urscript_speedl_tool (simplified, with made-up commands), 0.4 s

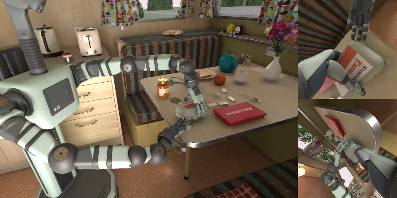R 117 390 596, 37 -73 57, 40 68 62, 23, tips 46 87 63, 22 118 85, 3 128 86, -15 122 82. L 187 445 714, -2 95 33, -47 -30 83, 81, tips 12 20 98, 18 -91 102, 4 -87 106, -10 -90 102. Camera 507, -2 47 88, 100 5 0

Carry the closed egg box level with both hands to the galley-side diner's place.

right: speedl(in_tool([-0.003, -0.004, 0.006, 0.00, 0.00, 0.00]), a=5)
right: rq_move(183)
right: set_thumb([0.000, 0.000, 0.000])
right: set_index([0.000, 0.000, 0.000])
right: set_middle([0.001, 0.002, -0.003])
right: set_ring([0.000, 0.000, 0.000])
left: speedl(in_tool([0.000, 0.005, -0.005, 0.00, 0.00, 0.00]), a=5)
left: rq_move(0)
left: set_thumb([0.000, 0.000, 0.000])
left: set_index([0.000, 0.000, 0.000])
left: set_middle([0.000, 0.000, 0.000])
left: set_ring([0.000, 0.000, 0.000])
